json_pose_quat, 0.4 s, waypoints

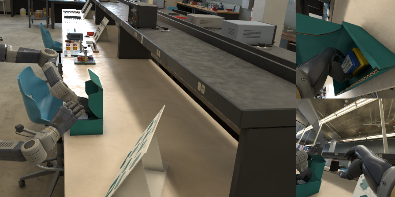R 467 -313 1116, 46 85 -25, 41 5 91, 52, tips 15 13 124, 21 80 125, 4 80 125, -12 81 121, -27 82 109. L 540 90 933, 0 56 -83, -100 1 1, 34, tips 15 -13 124, 15 -77 125, 6 -45 63, -10 -42 56, -22 -42 51. Base. Camera 415 -1544 1623, 26 91 -33, 97 -25 7
{"right": {"position": [0.467, -0.313, 1.116], "rotation": [0.046, 0.326, 0.721, 0.609], "gripper": 0.052, "thumb": [0.015, 0.013, 0.124], "index": [0.021, 0.080, 0.125], "middle": [0.004, 0.080, 0.125], "ring": [-0.012, 0.081, 0.121], "little": [-0.027, 0.082, 0.109]}, "left": {"position": [0.540, 0.090, 0.933], "rotation": [0.202, -0.671, 0.682, 0.208], "gripper": 0.034, "thumb": [0.015, -0.013, 0.124], "index": [0.015, -0.077, 0.125], "middle": [0.006, -0.045, 0.063], "ring": [-0.010, -0.042, 0.056], "little": [-0.022, -0.042, 0.051]}, "base": [0.000, 0.000, 0.000]}

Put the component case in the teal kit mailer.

{"right": {"position": [0.467, -0.312, 1.115], "rotation": [0.046, 0.327, 0.722, 0.609], "little": [-0.027, 0.083, 0.109]}, "left": {"position": [0.539, 0.090, 0.931], "rotation": [0.202, -0.671, 0.683, 0.207], "gripper": 0.040, "thumb": [0.015, -0.008, 0.124], "index": [0.015, -0.083, 0.125], "middle": [0.006, -0.045, 0.064], "ring": [-0.010, -0.043, 0.056], "little": [-0.021, -0.041, 0.051]}}
